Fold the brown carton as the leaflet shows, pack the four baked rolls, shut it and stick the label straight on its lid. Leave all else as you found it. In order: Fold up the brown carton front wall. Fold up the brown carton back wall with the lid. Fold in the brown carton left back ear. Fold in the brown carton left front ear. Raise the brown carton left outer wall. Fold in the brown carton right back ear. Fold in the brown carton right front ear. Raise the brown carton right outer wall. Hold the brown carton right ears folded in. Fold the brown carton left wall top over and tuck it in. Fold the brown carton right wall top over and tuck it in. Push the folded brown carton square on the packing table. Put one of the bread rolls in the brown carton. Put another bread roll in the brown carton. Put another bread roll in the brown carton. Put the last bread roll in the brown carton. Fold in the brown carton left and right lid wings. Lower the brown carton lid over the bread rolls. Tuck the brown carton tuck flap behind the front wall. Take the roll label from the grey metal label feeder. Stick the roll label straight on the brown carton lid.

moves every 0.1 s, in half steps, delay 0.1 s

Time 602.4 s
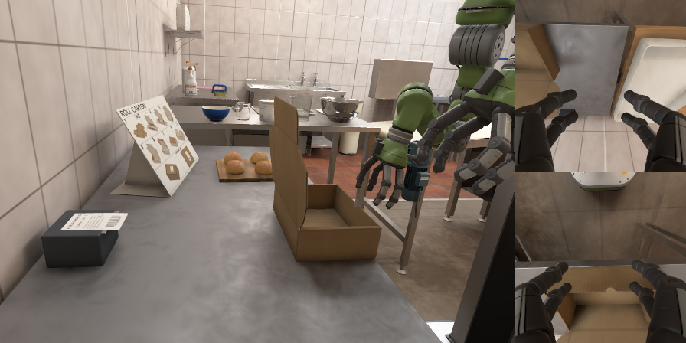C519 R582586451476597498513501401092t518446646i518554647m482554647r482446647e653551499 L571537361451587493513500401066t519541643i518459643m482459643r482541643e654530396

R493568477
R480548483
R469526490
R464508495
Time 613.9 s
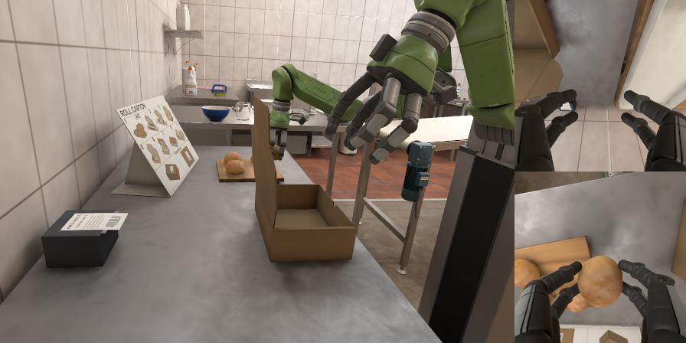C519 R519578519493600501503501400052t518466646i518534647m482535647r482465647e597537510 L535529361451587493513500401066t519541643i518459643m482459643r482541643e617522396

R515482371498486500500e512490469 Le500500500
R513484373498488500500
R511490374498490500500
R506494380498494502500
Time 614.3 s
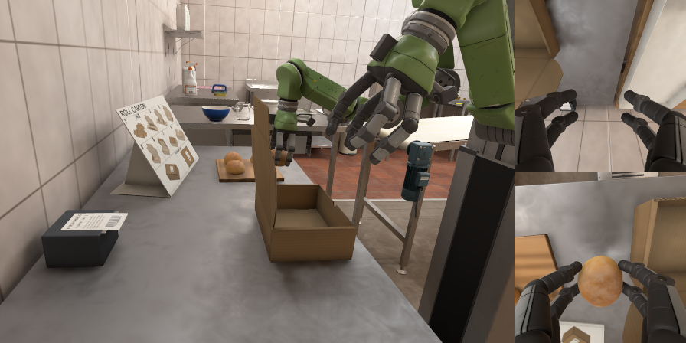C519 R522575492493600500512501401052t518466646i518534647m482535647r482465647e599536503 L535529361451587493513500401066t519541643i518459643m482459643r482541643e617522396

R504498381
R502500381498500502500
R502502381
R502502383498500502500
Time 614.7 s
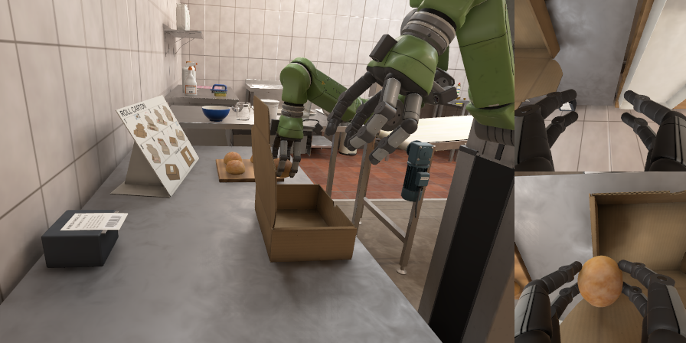C519 R522575466492600500513501401052t518466646i518534647m482534647r482465647e596536495 L534529361451587493513500401066t519541643i518459643m482459643r482541643e617522396

R502500383497500504500
R502500383
R504502383
R502510393
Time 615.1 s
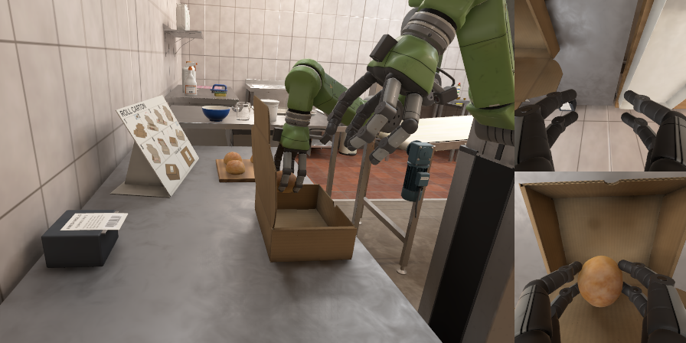C519 R522576441491600500513501401052t518466646i518534647m482534647r482465647e590536484 L535529361451587493513500401066t519541643i518459643m482459643r482541643e617522396

R502524409497500504500
R501544446
R500560484
R500566502
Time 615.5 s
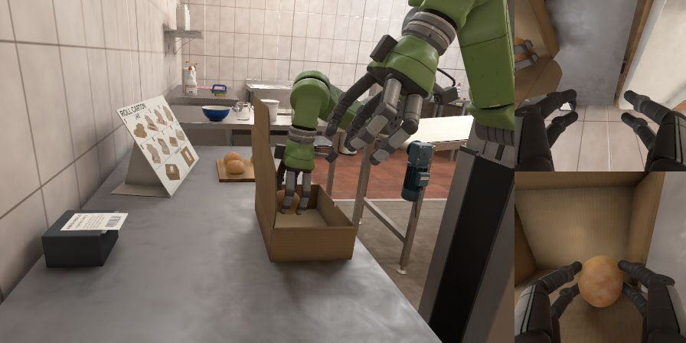C519 R522583425490599500513501401052t518466646i518534647m482534647r482465647e586535474 L535529361451587493513500401066t519541643i518459643m482459643r482541643e617522396

R501562504
R502556502
R502548502
R500544502
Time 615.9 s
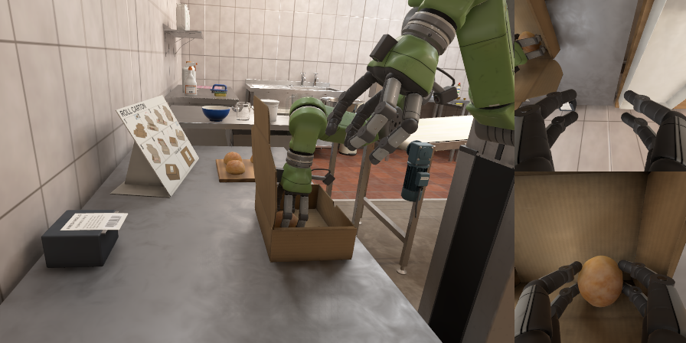C519 R522596425490599499513501401052t518466646i518534647m482534647r482465647e587540475 L535529361451587493513500401066t519541643i518459643m482459643r482541643e617522396

R502540502
R502524502
R502506502498500500500
hold
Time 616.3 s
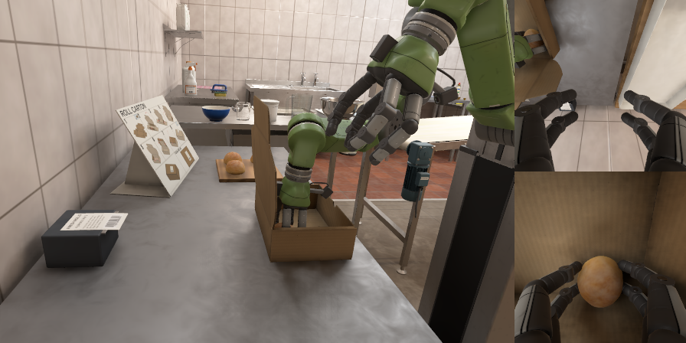C519 R522603425489599499513500401051t518466646i518534647m482534647r482465647e588542476 L535529361451587493513500401066t519541643i518459643m482459643r482541643e617522396

hold
hold
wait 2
R501498504
hold
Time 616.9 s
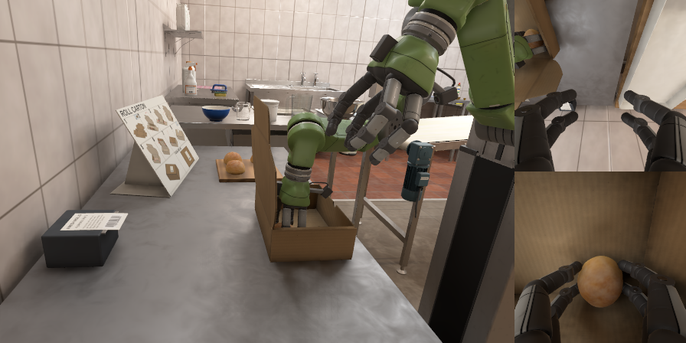C519 R522603425490599499513500401051t518466646i518534647m482534647r482465647e588542476 L535529361451587493513500401066t519541643i518459643m482459643r482541643e617522396

hold
hold
Rt500488500i500512500m500512500r500489500
hold
hold
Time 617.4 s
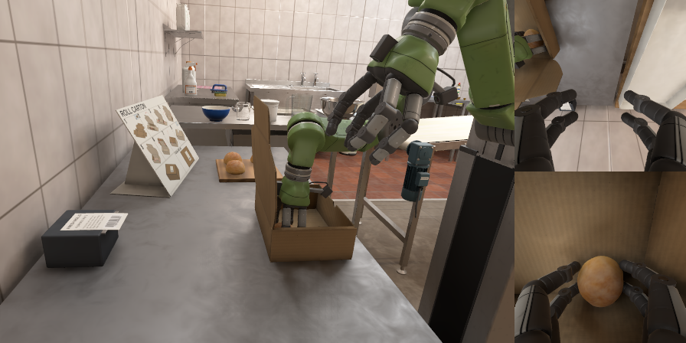C519 R522603425490599499513500401062t518461647i518539647m482539647r482461647e588542476 L535529361451587493513500401066t519541643i518459643m482459643r482541643e617522396

hold
hold
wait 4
R502472502t500494500i500506500m500505500r500494500
R502444502t500491500i500509500m500508500r500491500
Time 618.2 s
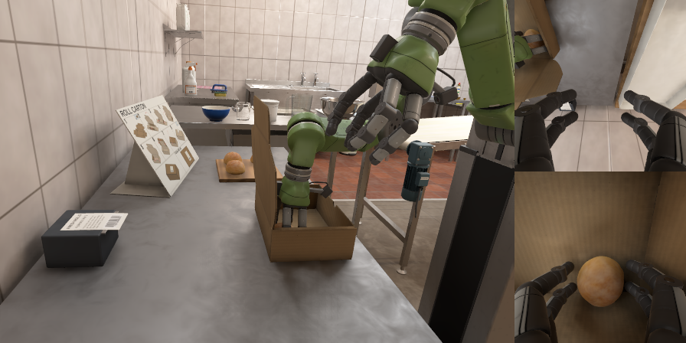C519 R522603425490599499513500401075t518455646i518546647m482546647r482455647e588542476 L535529361451587493513500401066t519541643i518459643m482459643r482541643e617522396

R502426500
R502420502
R502410502
R501408510
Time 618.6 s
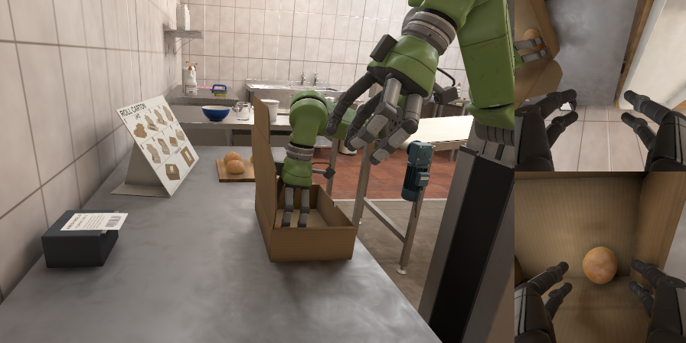C519 R522589425489599498513500401092t518446647i518554647m482553647r482447647e587539476 L535529361451587493513500401066t519541643i518459643m482459643r482541643e617522396

R501438555
R500474605
R501494631501500496500
R500496633
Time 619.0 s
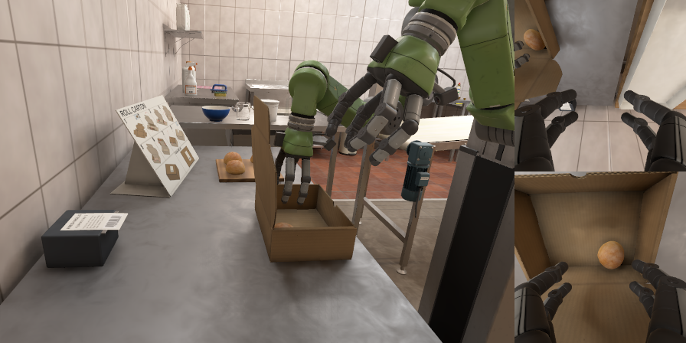C519 R522576436489599498513500401092t518446646i518554647m482554647r482446647e589537481 L534529361451587493513500401066t519541643i518459643m482459643r482541643e617522396

R500496635
R501496631503500496500
R501496631
R501496631
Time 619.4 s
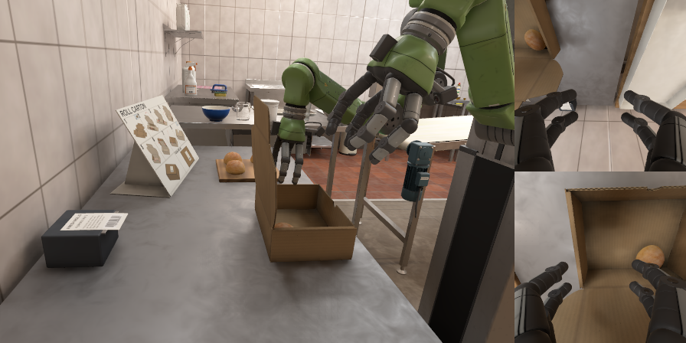C519 R522575464491600497513499401092t518446646i518554647m482554647r482446647e594538493 L535529361451587493513500401066t519541643i518459643m482459643r482541643e617522396

R493500626
R484504619502502498500
R469508609502504498500
R458512599504506499500
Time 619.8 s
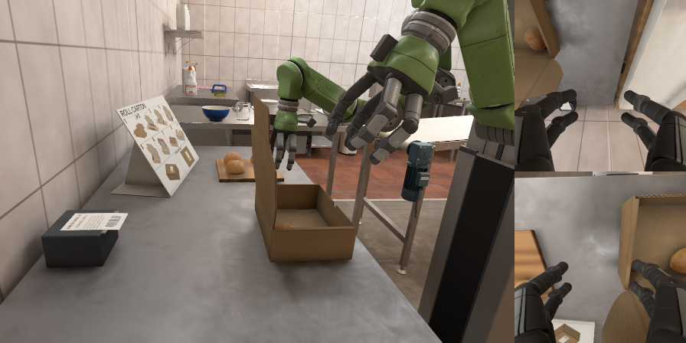C519 R521574487492600498513499401092t518446646i518554647m482554647r482446647e597538502 L535529361451587493513500401066t519541643i518459643m482459643r482541643e617522396

R452512590
R450514586502506500500
R448514586500506502500
R450514586502506502500
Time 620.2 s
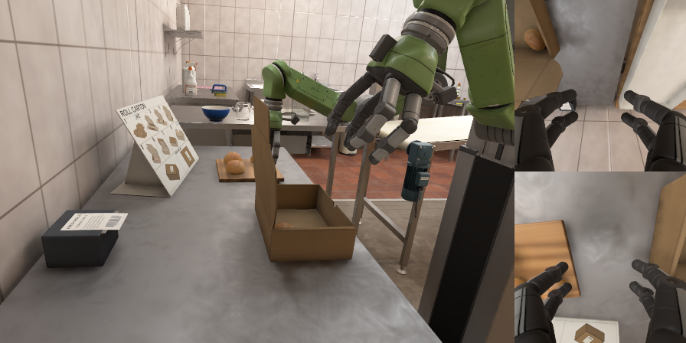C519 R510577510494600499509499400092t518446646i518554647m482554647r482446647e588537507 L534529361451587493513500401066t519541643i518459643m482459643r482541643e617522396

R450512586502506500500
R448512586502508500500
R448514584502508502500
R451514578
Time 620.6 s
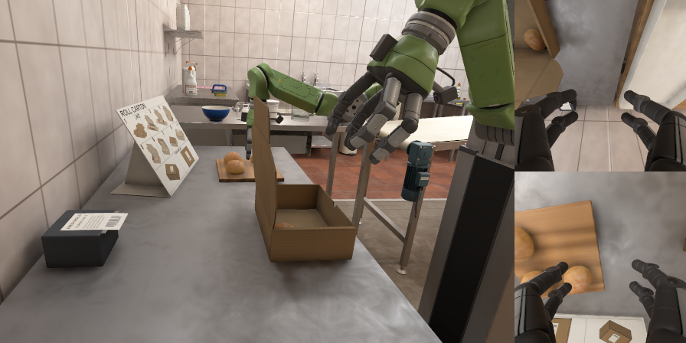C519 R500580526494600499505499400092t518446646i518554647m482554647r482446647e577533514 L535529361451587493513500401066t519541643i518459643m482459643r482541643e617522396

R471506549500504502500
R492500517
R502498502502500502500
hold
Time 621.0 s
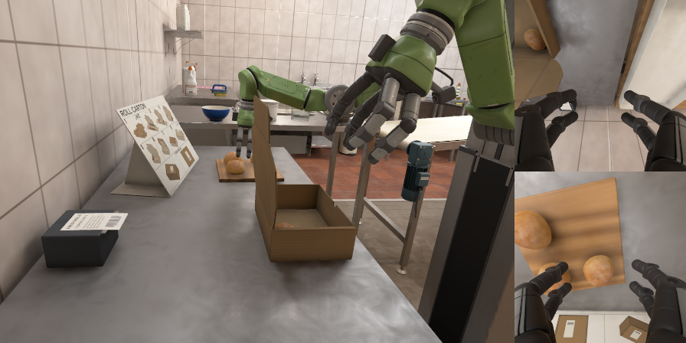C519 R492582539494600499502499400092t518446646i518554647m482554647r482446647e570530520 L534529361451587493513500401066t519541643i518459643m482459643r482541643e617522396

R500502498
R489522505e487508504
R480540511
R480544511
